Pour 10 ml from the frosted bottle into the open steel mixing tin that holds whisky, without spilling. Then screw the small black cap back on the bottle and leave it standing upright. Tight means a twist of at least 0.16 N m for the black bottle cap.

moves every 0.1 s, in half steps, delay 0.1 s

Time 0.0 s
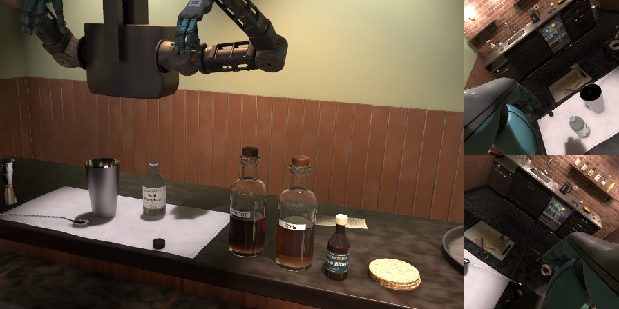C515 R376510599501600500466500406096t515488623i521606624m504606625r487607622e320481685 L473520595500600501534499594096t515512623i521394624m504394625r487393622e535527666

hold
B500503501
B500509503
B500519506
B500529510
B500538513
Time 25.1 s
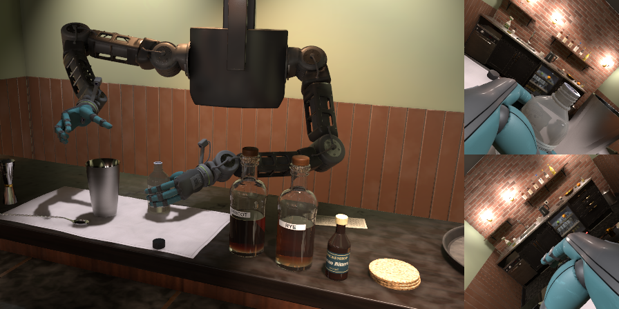C515 R407572569562524425423500436096t515488623i521602626m504607625r487606622e366522694 L451614560405532499500503600035t515481623i521433625m504430625r488425621e577600625

Ri503504499r502439460
Rr503458446
Ri501501500r502486462
Rr501497484
Rr500500494
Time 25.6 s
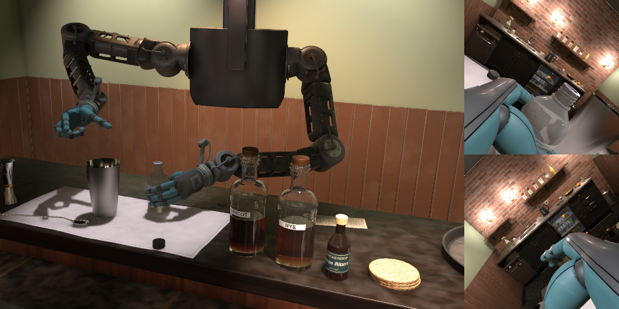C515 R407572569562524425423500436096t515488623i524606624m506607625r490541571e366522694 L451614560405532499500503600035t515481623i521433625m504430625r488425621e577600625

R503500497500498500500t500505501i500492501m501494500
R521504484500490500500t500511501i500485501m501488500
R542506468500478500500t500512501i500486501m500488500
R562510453500468500500t500513500i500489500m500488500
R568510447500466500500t500512500i500489500m500488500
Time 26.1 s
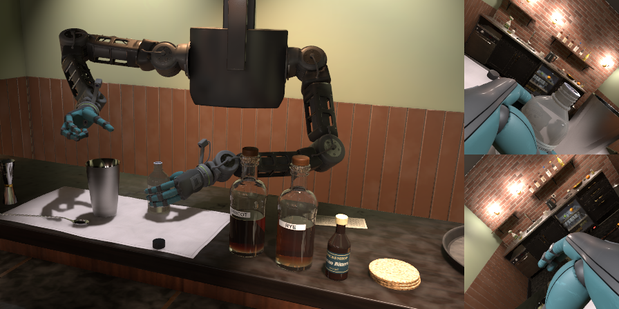C515 R412573565569524432430500429079t515499624i524591626m506595625r490540567e365527692 L451614560405532499500503600035t515481623i521433625m504430625r488425621e577600625

R556510458499474502500t500513500i500489500m500488500
R537506474499482502500t499512500i500491500m500488500
R525504482500488503500t500505500m500495500
R524502484502488501500t500503500m500495500
R524504484500488503500i500498500m500499500r500500499 Lm500512495r500509497
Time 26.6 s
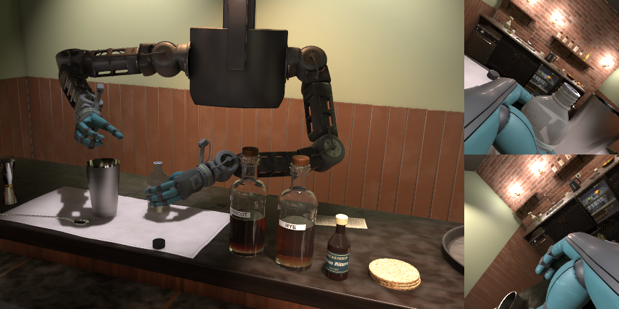C515 R424575556581525447445499416049t515514624i524578626m506580625r490540567e365543683 L451614560405532499500503600035t515481623i522433625m504430625r488425621e577600625

R524504484502488504500t500510499i499494499m500494499r500500498
R527506483502488504500t500503500i500498500m500498500r500500499
R532504480503486505500t499500500i500501500m500499500
R535508480502484507500t500496500r500500501
R536506478502484507500m500501500
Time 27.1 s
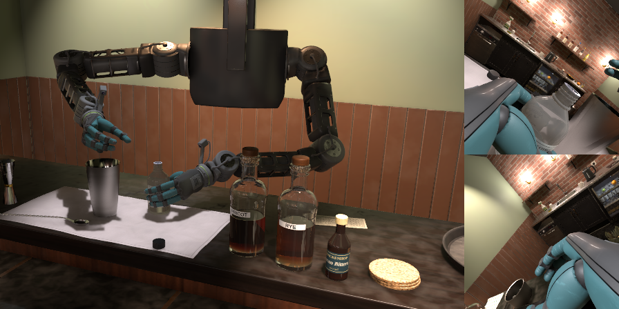C515 R432576551586529458456498410044t515517624i524576625m506576625r490540565e366543673 L451614560405532499500503600035t515481623i521433625m504431625r488425621e577600625

R540512476504482511500
R555510468506476515500
R563512462506470521500e525472417 Le499500502
R564514460506470524500
R558516462508474528500
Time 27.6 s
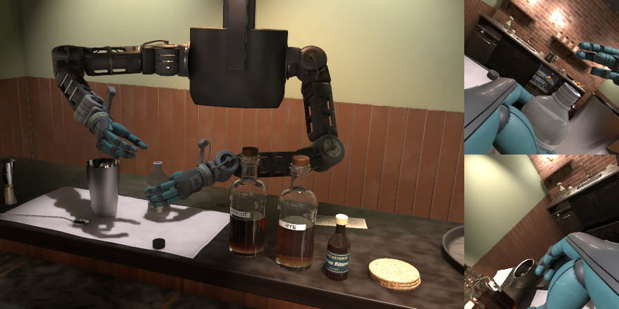C515 R446579544588543479478498403046t515516624i524577625m506577625r490540566e370538655 L451614560405531499500503600035t515481623i521433625m504430625r488425621e577600625

R552510463507476529500e540464421
R548508464507478532500e542468428
R541508466509482533500e545462433 Le502496494
R535500464506484536500e550450437
R522496464505488538500e553446443
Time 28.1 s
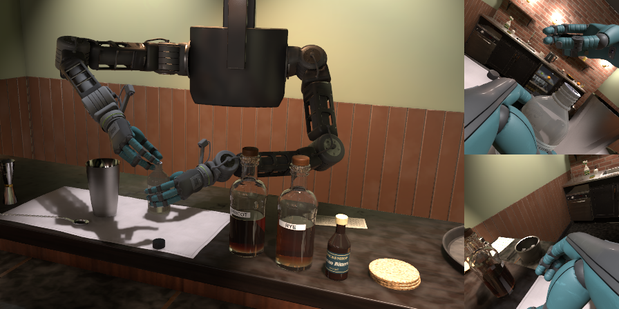C515 R457582536577564497495502400046t515516624i524577625m506577625r490540566e378530640 L451614560405531499500503600035t515481623i521433625m504431625r488425621e577600625

R517490464505490538500e554442451
R511490465505492538500e556442458
R509484464502494538500e557450459
R505478465501498540500e554456467
R500470466501500540500e551460473
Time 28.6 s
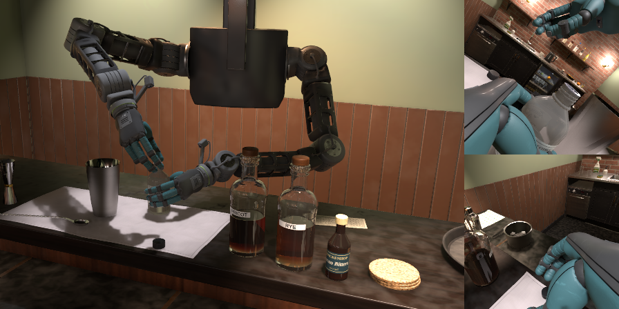C515 R459580527551586505501505400046t515516624i524577625m506577625r490540566e392517627 L451614560405531499500503600035t515481623i521433625m504431625r488425621e577600625

R493458465498504540500e552454478
R487452466496506539500e552452484
R486446467494508539500e547464484
R487456466495508537500
R492474462495508537500
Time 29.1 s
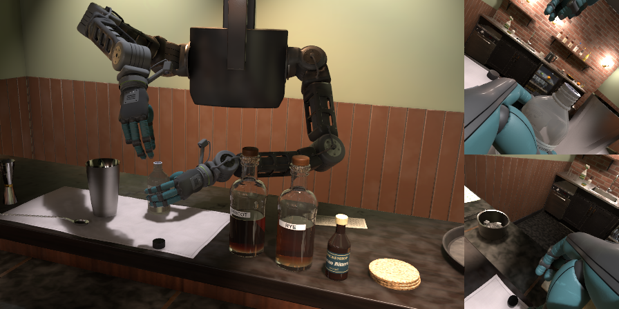C515 R455569518519598502495503400046t515516624i524577625m506577625r490540566e405507622 L451614560405531499500503600035t515481623i521433625m504431625r488425621e577600625

R502508463496506533500e557504469
R516554469498504522500e544534466
R523592475
R528606479
R528608482e531564472
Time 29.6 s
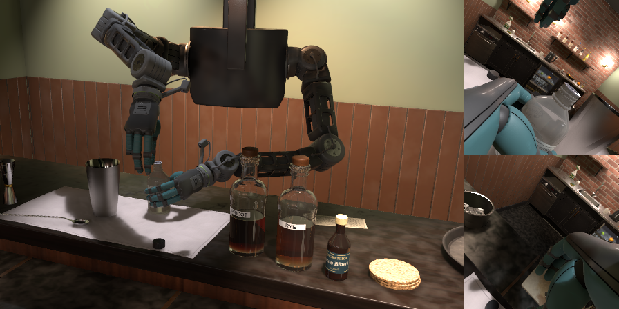C515 R457579510500600501491501400046t515516624i524577625m506577625r490540566e417510614 L451614560405532499500503600035t515481623i521433625m504431625r488425621e577600625

R527606483e529570475
R523600485e529564480
R516588490e524554486
R511578493e522548489
R507566498e509550495
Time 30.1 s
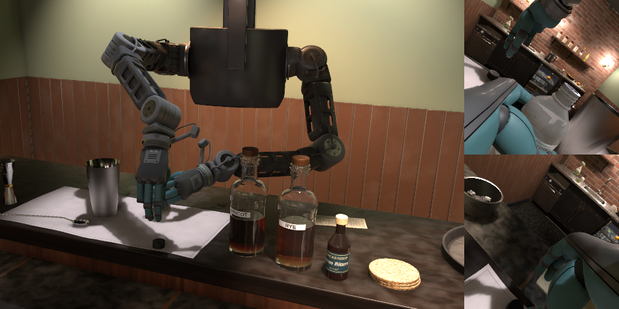C515 R462604506500600501491501400046t515516624i524577625m506577625r490540566e425526608 L451614560405532499500503600035t515481623i521433625m504431625r488425621e577600625

R501550498e503544497
R500528500
R500508500
hold
hold
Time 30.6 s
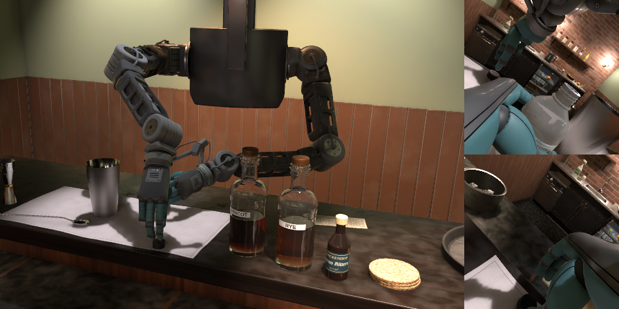C515 R463613505500600500491500400046t515516624i524577625m506577625r490540566e426535607 L451614560405532499500503600035t515481623i521433625m504431625r488425621e577600625

R499514504t500501500i500499500m500499500
R496528507
R495538512
R496534507
R499530504
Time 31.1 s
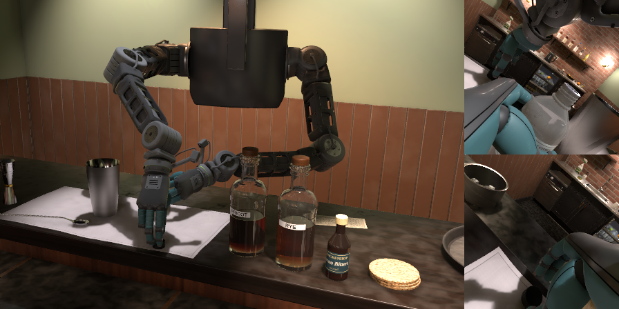C515 R462618507500600500491500400044t515517624i524576625m506576625r490540566e426537607 L451614560405532499500503600035t515481623i521433625m504431625r488425621e577600625

R499524502
R499514502
hold
Ri500501500
Rt500505500i500494500m500495500
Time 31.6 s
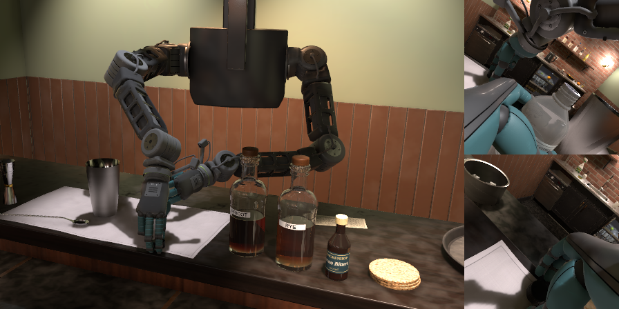C515 R462622507500600500491500400044t515517624i524576625m506576625r490540566e426539607 L451614560405532499500503600035t515481623i521433625m504431625r488425621e578600625

Rt500512500i500488500m500489500
Rm500489500
Rt500509500i500494500m500495500
Rt500503500i500496500m500496500
Rt501512497i499491498m500494498r500500499
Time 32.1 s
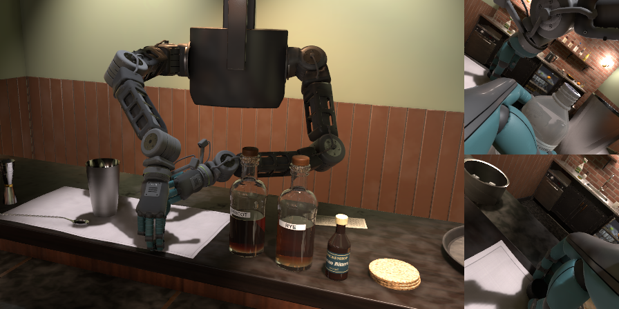C515 R462622507500600500491500400024t515527624i524567626m506566625r490540566e426539607 L451614560405532499500503600035t515481623i521433625m504431625r488425621e578600625

Rt503527490i498484495m499486494r500500497
Rt503533486i497481493m499483492
Rt503528489i497483494m499486494r500500497
Rt502524491i497485495m500488495r500500497
Rt502522493i498486496m500489496
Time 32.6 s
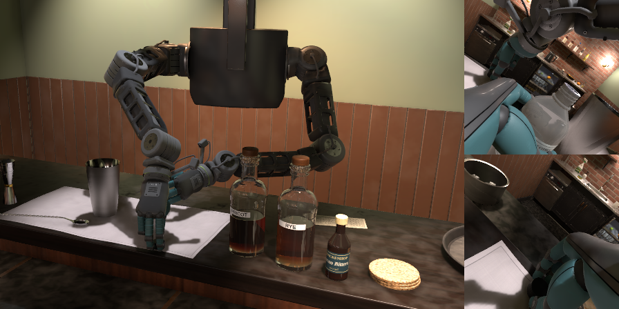C515 R462622507500600500491500400019t515530624i524565626m505564624r490540563e426539607 L451614560405532499500503600035t515481623i521433625m504431625r488425621e578600625

Rt502519494i498487496m500490497r500500497
Rt501516495i498488497m500491497r500501497
R502500504t501513497i498490498m500493498
R501478508t501511497i498491498m500494498r500501497
R498452514500498500500t501510498i499492498
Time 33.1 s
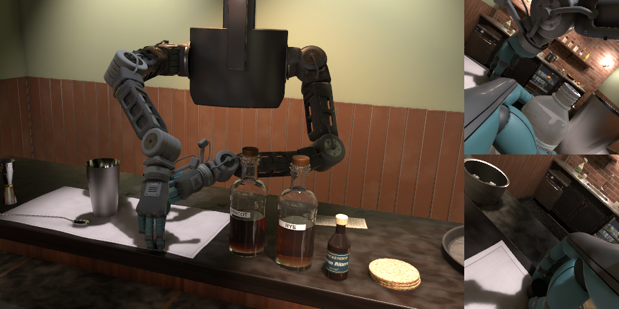C515 R462622507500600500491500400021t515528624i524564626m506563625r490541558e426539607 L451614560405532499500503600035t515481623i521433625m504431625r488425621e578600625

R495424522500494500500t501509498i499493498m501495499r500501498 Lt501466490m501512495r500508498
R495414535500492500500t501508498i499494498m501496499
R494406545500490500500t501507498m500497499r500501501
R493406549502488501500t500506499i499495499r500500502
R492406553502486501500i499496499m500498499r500499503
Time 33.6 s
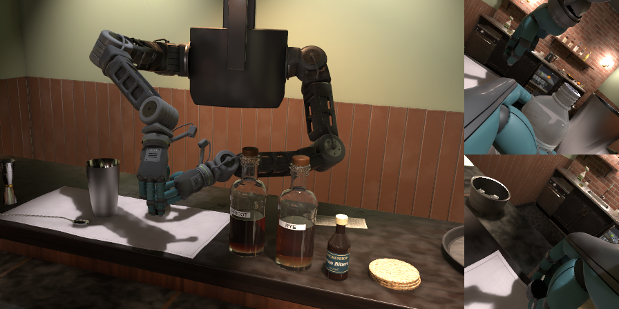C515 R461602515500600499497499400022t515526624i524563626m506563625r490543557e415525611 L451614560405532499500503600035t515481623i521433625m504431624r488425621e578600625

R493408559501484498500t501509498i499495499m500497499e444440542
R492422566501478498500
R490442572503470500500
R490466575503464500500t501508499
R490482572501462498500t500507499
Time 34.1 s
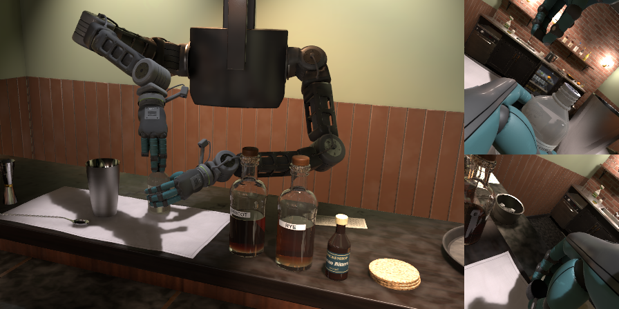C515 R459582532500600500517500401022t515527624i524564626m506563625r490542559e400512623 L451614560405532499500503600035t515481623i521433625m504431624r488425621e578600625

R491490570501462498500
R492492569502464501500
R492496566502466501500t500506499i499496499m500498500r500500501
R492502563501468498500t501505499r500500502
R491512558501472498500e464514537
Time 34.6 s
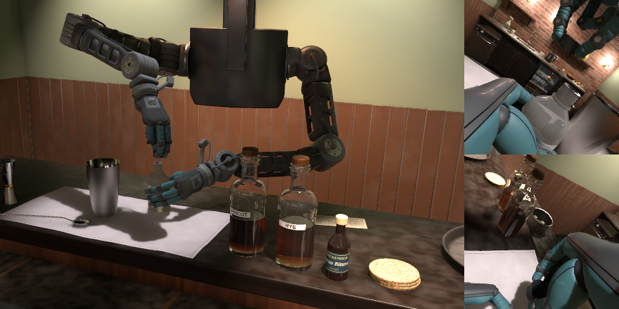C515 R457580549500600499547500412022t514526625i524564626m506563626r490542560e386513635 L451614560405532499500503600035t515481623i521433625m504431624r488425621e578600625

R492520553503478500500t501504499i499497499m500499499r500499502e472512531
R494524545503482500500t500504499r500499502e481510523
R495526535501488498500r500499502
R496516520500494500500t500505499r500500502
Rt501509498i500495499m500497499r500501500
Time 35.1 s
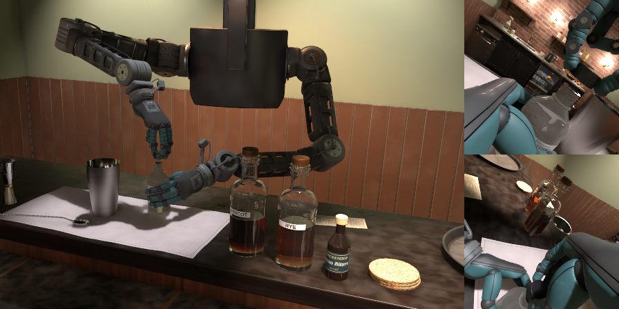C515 R456585561500600500561500421023t515526625i524564626m506563625r490540563e379517643 L451614560405532499500503600035t515481623i521433625m504431624r488425621e578600625

Rt501510498m500496499r500501498
Rt501510498i499494499r500500497
Rr500500497
R498504496t501508499r500500497
R498508493t500507499i499495498m500497499
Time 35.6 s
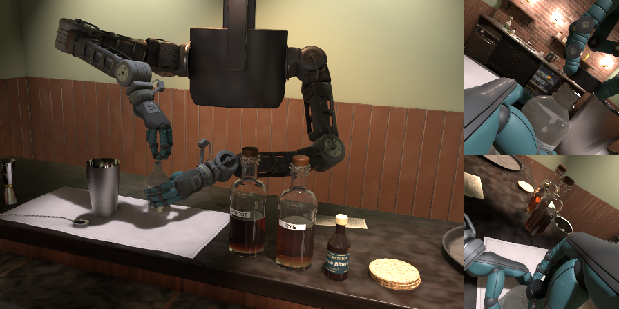C515 R456585561500600500561500421022t515527625i524564626m506563626r490541560e379517643 L451614560405532499500503600035t515481623i521433625m504431624r488425621e578600625

R498512490t500506499m500498499r500501500
R498514493t500505499i500496499r500500502
R498516496m500499500r500500503
R500516500t501504499i499497500r500499503
R500514500i499497499
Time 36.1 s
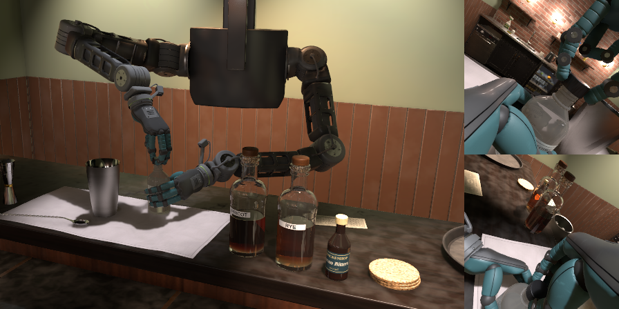C515 R455589559500600500561500421022t514526625i525563626m506563626r490541562e380519642 L451614560405532499500503600035t515481623i521433625m504431624r488425621e578600625

R500512500r500499502
hold
hold
Rt500506499
Rt500507499
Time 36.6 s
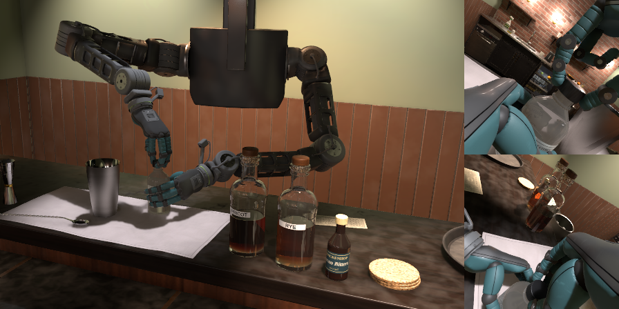C515 R455590559500600500561500421023t515525625i524563626m506563626r490540563e380519641 L451614560405532499500503600035t515481623i521433625m504431624r488425621e578600625

R502502501500504500500i499496499m500498499r500501499
R502504501500526500500e497510500
R502504501500552500500e498522496
R500502500500568500500t501506499m500499500r500500499e501530490
R500502500499580502500i500497500
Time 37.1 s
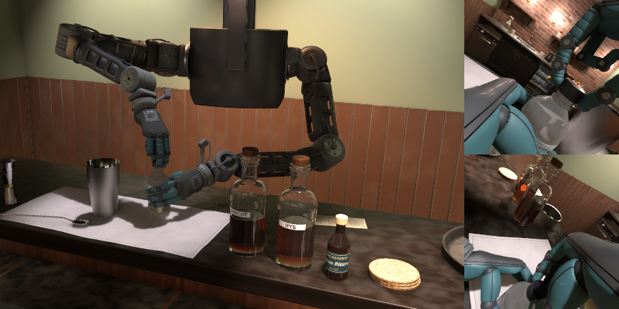C515 R455590559500600501535500406022t513526625i524563626m506563625r490541562e379522641 L451614560405532500500503600035t515481623i522433625m504431624r488425621e578600625

R500502500499594502500t502505499
R500502500499604502500t503505499r500500501
R500502500499610502500i499498499
R500502500499616502500
R501502498499618502500t502505499r500499501e583496428
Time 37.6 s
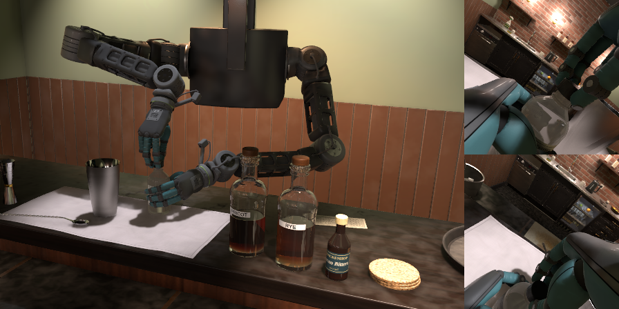C515 R455590559500600501458501409022t513525625i524562626m506563626r490541563e387522631 L451614560405531499500503600035t515481623i521433625m504431624r488425621e578600625

R501502498499618502500
R500500500500618503500t503506499e590494442
R502502501500618503500t504508499i500497499m500498499e596468453
R500500500500618503500t505509499r500501498e599454462
R500500500497618503500m500497499e588464472
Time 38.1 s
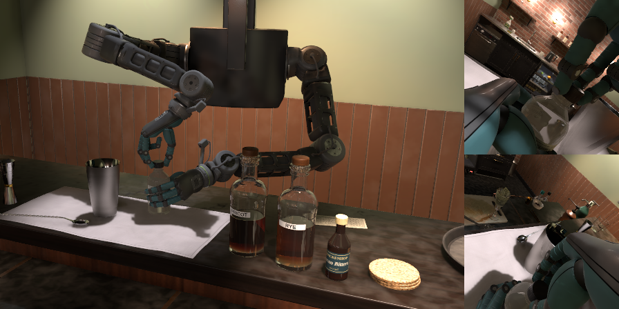C515 R455591559501600500400501499022t513526625i524563626m506563626r490540563e413517614 L451614560405531500500503600035t516481623i521432625m504431624r488425621e578600625

R500500500499618502500i499496499r500500497e566494477
R501500498499618502500r500501498
R498502499500618500500t504507499
R500502500500618500500t503506499i499496499m500497499 Lt499466491
R500502500500616500500t503505499r500500501
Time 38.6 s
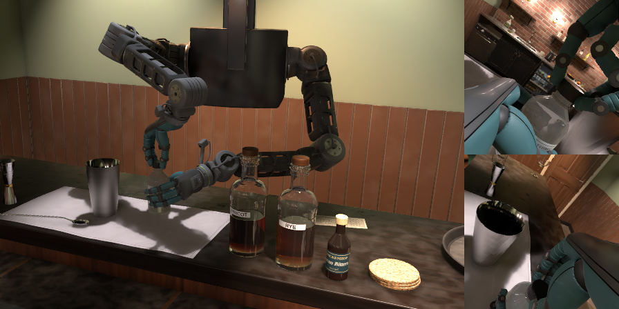C515 R455591559500600500439500579022t514527625i524563626m506564626r490542560e423519610 L451614560405532500501502600035t516481623i521432625m504430624r488425621e578599624

R500502500500616500500t503504499i499496499r500499502e476522504
R500502500500618500500i499496499m500497499
R498502499500598500500r500499502
R498500499500556500500t503505499i499495499m500496499
Rt502507499i499494499r500500499
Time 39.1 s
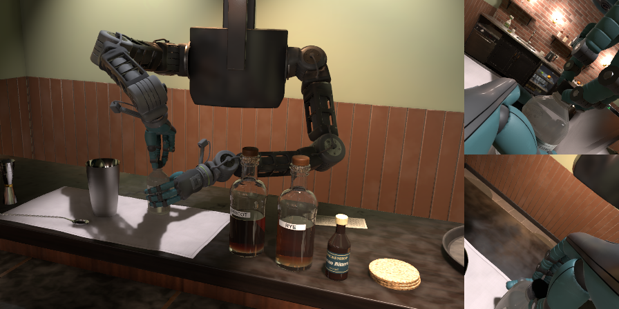C515 R455591559500600500529500596022t514527624i524564626m506564626r490541563e415525611 L451614560405532500501502600035t516481623i521432625m504430624r488425621e578599624

Ri499493498m500495498r500501498
hold
R498502499500514500500t502512497i498490497m500492497
R500502500500542500500t503522493i497486496m500489495r500500498
R498502499500566500500t505531488i497482494m499484493r500501497
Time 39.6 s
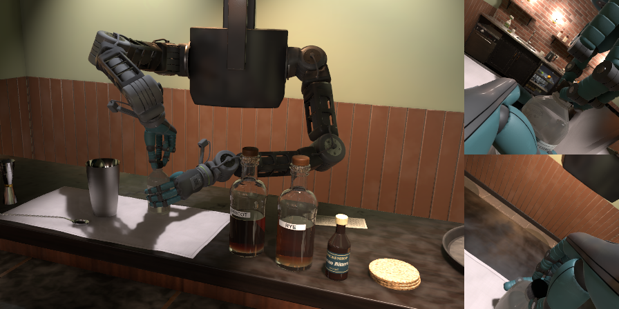C515 R455591559500600500536500593021t514527625i525564626m506563625r490541561e414525612 L451614560405532500501502600035t516481623i521432625m504430624r488425621e578599624

R498500499498574499500
R500500500497576500500r500501498
R500500500497578500500t506528489r500501498e438484540
R500500500500566500500t508527490m501485494
R498500499500536497500t509526491i496485494m501486494
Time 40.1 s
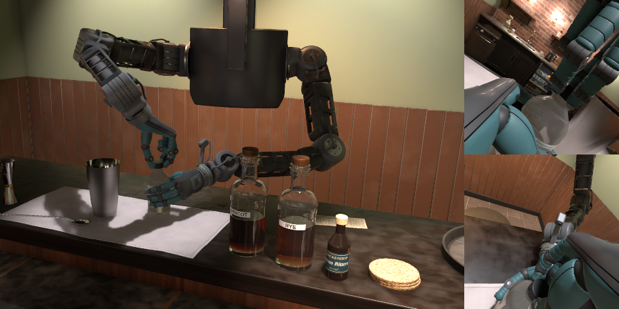C515 R455591559499600500584500554019t511529624i526562626m505563625r490543557e401524619 L451614560405531500501502600035t515481623i521433625m504430625r488425621e578599624

R500500497498512499500t510524492i496487495m500486494
Rt511518495i496490497m499490496r500500499
Rt511516496i497491497m499491496
R500502497500512500500t512521494i497488496m499488495
R501502498500530500500t511523492i497487495m499487494
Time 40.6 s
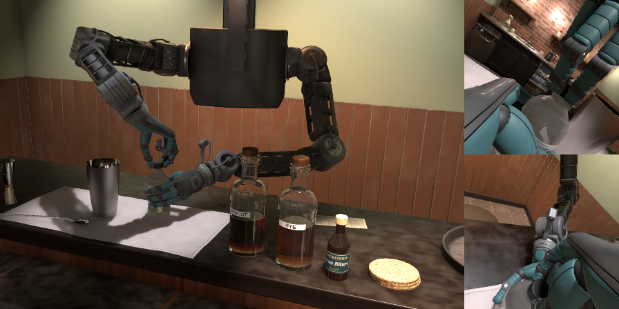C515 R455591559500600500589500545020t511528624i525562626m507564626r490543556e397523622 L451614560405531500501502600035t515481623i521433625m504430625r488425621e578599624

R498500499500536500500t511525491i496486495m499486494
Rt512526491i496486495m498485494
Rt513528489i496485494m498484493
R501500498497504500500t513529489
Ri497484494
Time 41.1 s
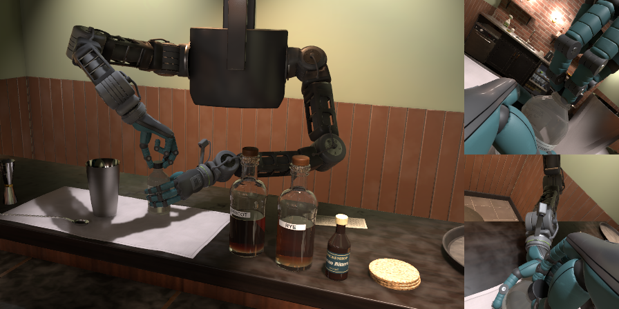C515 R455591559500600501595500530019t511529624i524562625m506563625r490543555e394522625 L451614560405532500501502600035t515481623i522433625m504430625r488425621e578599624

Rt514529489
R500500497500502500500
hold
Rt514528489
R500500497500510500500t514527490m500485494
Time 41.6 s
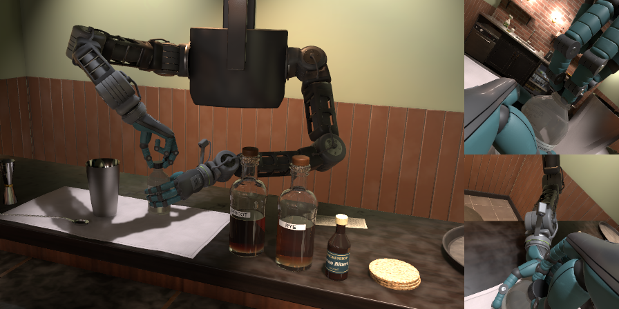C515 R455591559500600500596500529019t512529624i525562625m506563625r490543555e394522625 L451614560405532500501502600035t515481623i522433625m504430624r488424621e578599624

R500500497500528500500
R498500499499536502500
R498500499497526500500t514525491i497486495m499487494
Lt502468491r500509498
hold
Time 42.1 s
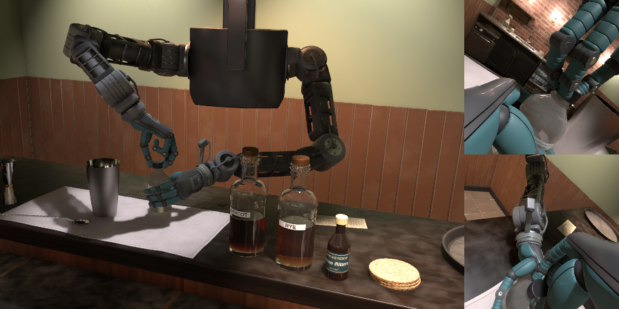C515 R455591559500600500599500513019t513528624i525562626m507563625r490543555e391521628 L451614560405532501501502600031t513479623i522433624m504432624r488425620e578599624

R497502500500502500500i496485495
R497502500500508500500 Lt503470491
R497502497500518500500
R497502497500522500500
Lt504471492i498519494m501509497r501509498
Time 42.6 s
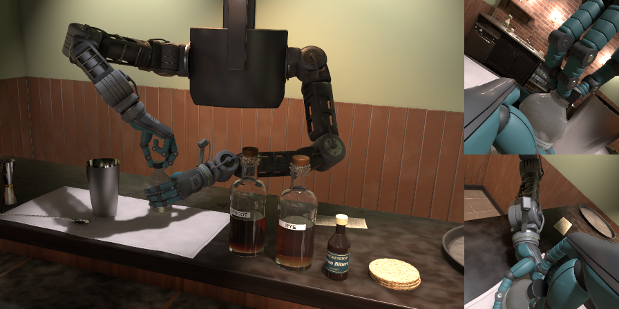C515 R455591559501600500600499506019t514529624i525563626m506563625r490543555e390521629 L451614560405532501501503600028t514477622i522434624m504434623r488427620e578599624

R497502500499508502500t514526490m499486494
hold
Lr500509498
R496502499t508515496i498491497m500492497
Rt501501500i500499500m500499500
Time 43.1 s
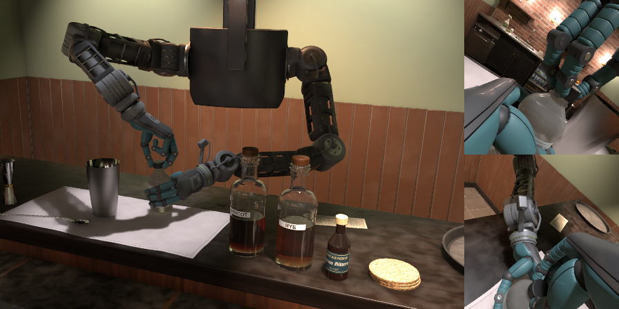C515 R456591559500600500600500502019t514529624i525562626m506564625r490543555e389520630 L451614560405532501502503600027t514477622i521435624m505435623r488427620e578599624

Rt500498500i500502500m500502500
Rt501496500i500504500m500503500
Rt501491499i500510499m500507499r500499502
Rt501489500i499515499m500512499r500499505
Rt501492500i499514499m499512499r500499505
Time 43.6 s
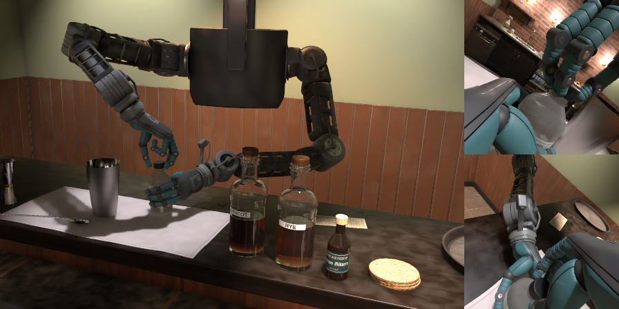C515 R455591559500600500600500501033t514522624i525570625m507571625r490543556e389520630 L451614560405532500501503600027t515477623i520435623m505435623r488428620e578600624

Rt501497500i499506500m500505500r500499505
Ri499499500m500499500r500499505
Rr500499505
hold
Ri500499500r500499502 Li500517495m499506498r500509497
